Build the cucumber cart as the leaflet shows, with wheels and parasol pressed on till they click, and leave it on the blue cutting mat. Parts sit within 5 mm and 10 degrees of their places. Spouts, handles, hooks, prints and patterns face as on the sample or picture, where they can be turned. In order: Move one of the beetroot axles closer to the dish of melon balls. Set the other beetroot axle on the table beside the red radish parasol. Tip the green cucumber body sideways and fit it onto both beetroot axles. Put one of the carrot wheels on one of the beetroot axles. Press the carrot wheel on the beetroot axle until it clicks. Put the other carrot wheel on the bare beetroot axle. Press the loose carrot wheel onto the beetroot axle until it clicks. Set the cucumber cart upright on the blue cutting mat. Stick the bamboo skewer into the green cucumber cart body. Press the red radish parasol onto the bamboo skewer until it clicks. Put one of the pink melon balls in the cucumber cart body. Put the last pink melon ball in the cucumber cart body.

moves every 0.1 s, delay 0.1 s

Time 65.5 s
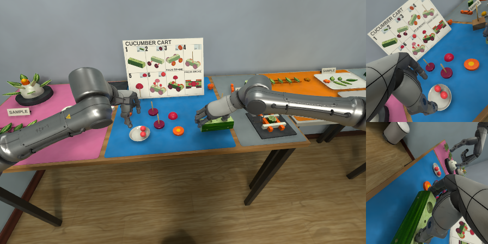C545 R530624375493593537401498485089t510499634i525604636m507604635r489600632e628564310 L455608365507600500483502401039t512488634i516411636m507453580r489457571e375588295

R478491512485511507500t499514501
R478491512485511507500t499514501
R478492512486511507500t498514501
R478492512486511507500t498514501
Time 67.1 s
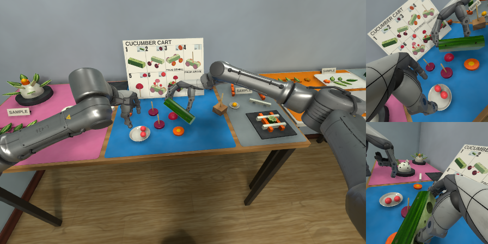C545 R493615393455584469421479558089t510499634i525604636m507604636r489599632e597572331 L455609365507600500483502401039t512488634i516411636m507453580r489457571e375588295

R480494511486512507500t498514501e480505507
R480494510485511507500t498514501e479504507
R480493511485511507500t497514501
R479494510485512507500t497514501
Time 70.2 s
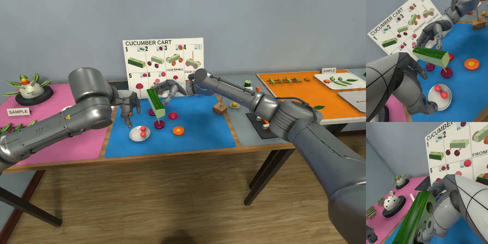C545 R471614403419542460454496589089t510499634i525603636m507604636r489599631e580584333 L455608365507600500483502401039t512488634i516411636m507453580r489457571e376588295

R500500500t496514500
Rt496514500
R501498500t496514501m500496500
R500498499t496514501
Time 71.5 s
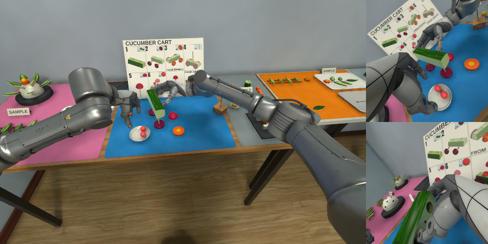C545 R471615404418542460455497589089t510499634i525603636m507604636r489599631e579584333 L455608365507600500483502401039t512488634i516411636m507453580r489457571e376588295

R500501500497500498500t496514501i499493501
R500501500497500498500t496514501
R500500499497500499500t496514501
R500499499498500499500t495514501e493497503
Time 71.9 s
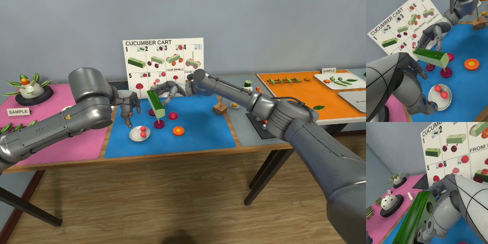C545 R471616405419542459455502589089t510499634i525603636m507604636r489599631e577583334 L455608365507600500483502401039t512488634i516411636m507453580r489457571e376588295

Rt495514500e494497502
R501498499499500500500t495514500
Rt495514500
Rt495514501
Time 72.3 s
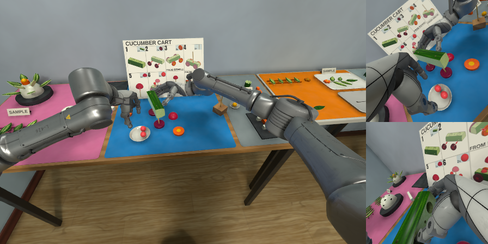C545 R471617405420542458455504589089t510499634i525603636m507604635r489600631e577582334 L455609365507600500483502401039t512488634i516411636m507453580r489457571e376588295

Rt495514501
R500498498t495514501
R500499498t495514500
R500502498t495514500
R501505498t495514500
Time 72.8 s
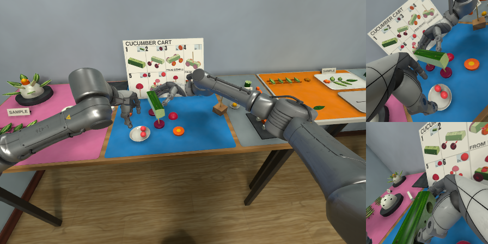C545 R471617405420542458455504589089t510499634i525603636m507604635r489600631e577583334 L455609365507600500483502401039t512488634i516411636m507453580r489457571e376588295

R501508498t495514501
R501511498t495514501
R501513498t495514501
R501513499t495514500
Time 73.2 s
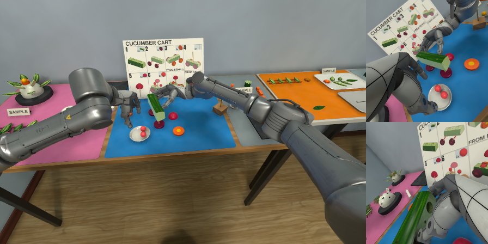C545 R471622405420542458455504589089t510499634i525603636m507604635r489600631e575585334 L455609365507600500483502401039t512488634i516411636m507453580r489457571e376588295

R501512499t495514500
R501512498t495514500
R501511498t495514501
R501508498t495514501
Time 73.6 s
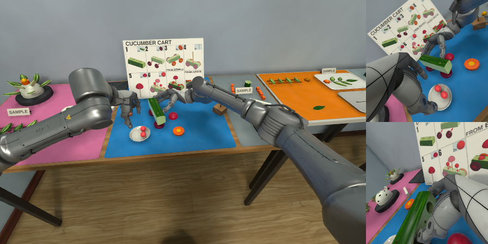C545 R471628405420542458455504589089t510499634i525603636m507604635r489600631e573589333 L455609365507600500483502401039t512488634i516411636m507453580r489457571e376588295

R500505498t495514501
R501502499t495514500
R501501499t497507500i500497500m500498500r500499500
Rt500499500i500499500m500499500r500499500
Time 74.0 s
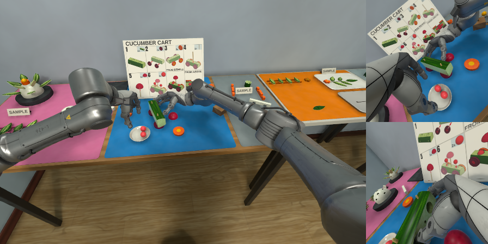C545 R471630405420542458455504589089t510499634i525603636m507604635r489600631e571591332 L455609365507600500483502401039t512488634i516411636m507453580r489457571e376588295

Ri500501500m500501500r500501500
hold
Rt500500501i500501500m500502500r500502500
Ri500501500r500502500
Rt499496500i500501501m500505500r501507500
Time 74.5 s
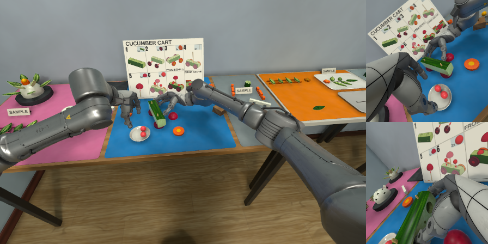C545 R471631405420542457455504589094t510496634i525605636m507606635r489600631e571591332 L455609365507600500483502401039t512488634i516411636m507453580r489457571e376588295

Rt499493499i500506500m500506500r501509499
Ri499506499r500514499
Rt500498499i499505498r499507500
hold
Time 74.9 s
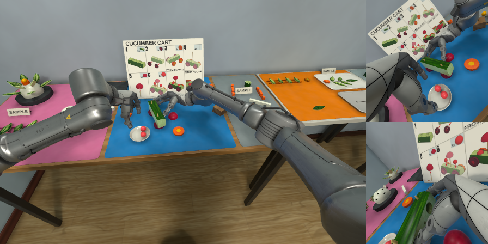C545 R471630405420542457455504589104t509490633i525611635m507612636r489610631e571591332 L455609365507600500483502401039t512488634i516411636m507453580r489457571e376588295

Ri500501500
Rr500499500
hold
hold
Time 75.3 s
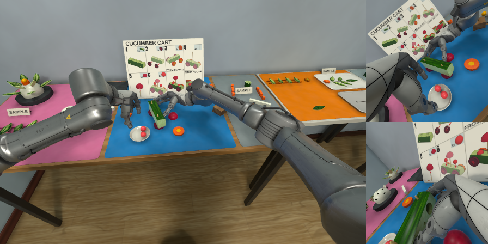C545 R471631405420542457455504589104t509490633i524612635m507612635r489613631e571591332 L455609365507600500483502401039t512488634i516411636m507453580r489457571e376588295

R503498500i500499501
R506498501
R511497503e498497502
R516496504e501496502 L502499499
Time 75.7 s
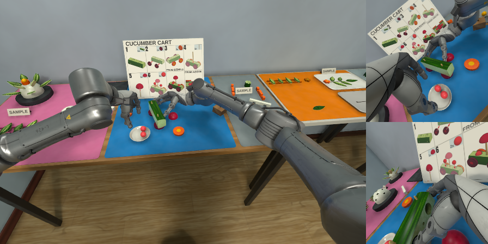C545 R472630406420542457455504589104t509490633i524611635m507612635r489613631e571591332 L455609365507600500483502401039t512488634i516411636m507453580r489457571e376588295

R521491502e509496502 L508498501501501500500
R525486498e520495499 L516498503501503500500
R528479488e535491496 L529501506500505500500
R530475479501499500500 L540505509500507500500
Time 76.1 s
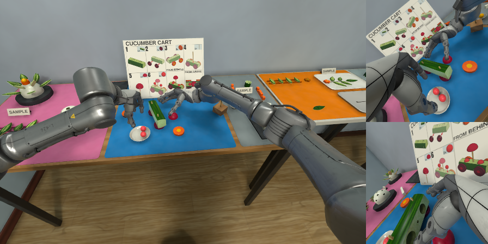C545 R481627406420542458455504589104t509490633i524610636m507612635r489613631e577589332 L459608366507600501481502402039t512488634i516411636m507453580r489457571e378588297

R533473475501499499500 L546511511500508500500
R537473477 L547517512501509500500
R541472484501500499500 L546522511501509500500
R545474491501499499500e534484488 L544524511501508500500
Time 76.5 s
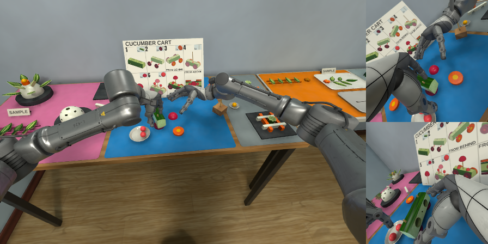C545 R494616398420543458455504589104t509490633i524610636m507612635r489613631e597583328 L477614371507600500469502405039t512488634i516411636m507453580r489457571e389591305

R546477499501499499500 L541527510500507500500e531512512
R545481506501499499500 L536529509501506499500e527512508
R541486514501499499500 L526524506501505499500
R536492520500499499500 L515517503
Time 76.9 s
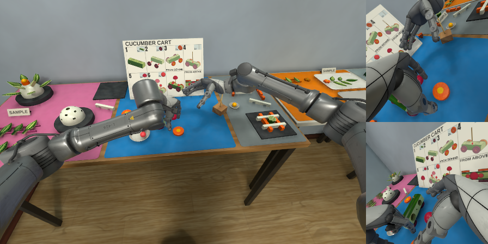C545 R512608398421546459455503589104t509490633i524610636m507612635r489613631e610576322 L493625375507600499460502408039t512488634i516411636m507453580r489457571e402596311

R526497520500499499500 L506508501
R516499515 L501503500
R507499507
L499498498500501500500
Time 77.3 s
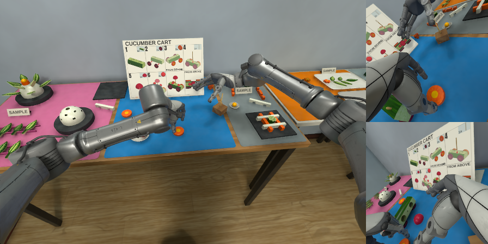C545 R523607406422546458454503589104t509490633i524610636m507612635r489613631e608576323 L496629376507600499459502409039t512488634i516411636m507453580r489457571e406598311

hold
R499499499 L499499499
hold
hold
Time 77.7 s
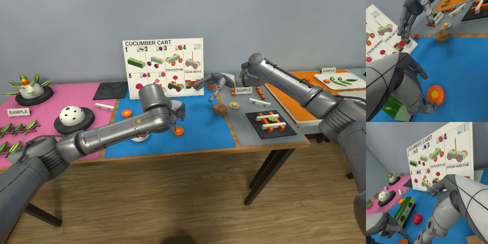C545 R523607406422546458454503589104t509490633i524610636m507612635r489613631e608576324 L496629376507600499458502409039t512488634i516411636m507453580r489457571e405598311

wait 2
R498498499
hold
R498499499 L498499499
hold
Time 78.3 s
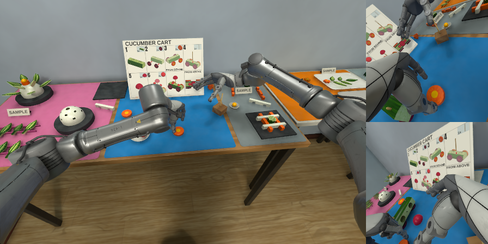C545 R523607406422546458454503589104t509490633i524610636m507612635r489613631e608576324 L496629376507600499458502409039t512488634i516411636m507453580r489457571e405598311

hold
hold
L500502499
L500506499
L500512499
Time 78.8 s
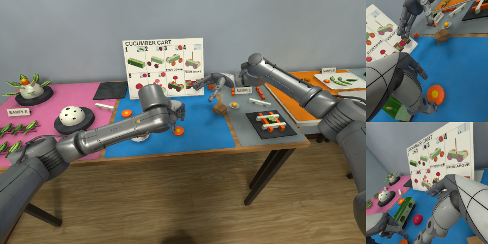C545 R522607406422546458454503589104t509490633i524610636m507612635r489613631e608576324 L496629376507600499458502409039t512488634i516411636m507453580r489457571e405598311

L500515499
L499515499
L499512499
L499508498
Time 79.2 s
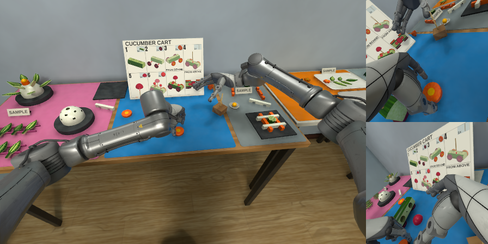C545 R522607406422546458454503589104t509490633i524610636m507612635r489613631e608576324 L496635376507600499458502409039t512488634i516411636m507453580r489457571e406601309

L500505498
L499502499
hold
L499500499
